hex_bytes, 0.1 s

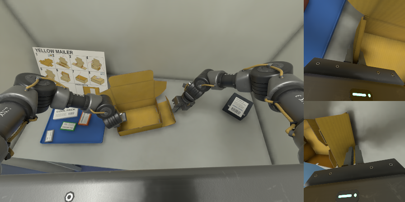R 134 770 413, -37 93 -4, 90 37 22, 7. L -199 796 370, -10 90 42, 98 1 22, 9. Base. Camera 826, 0 85 53, 100 0 0

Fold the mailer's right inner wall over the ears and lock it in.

8037837C37FE8317EDDF6800800800800800800F0E800800800
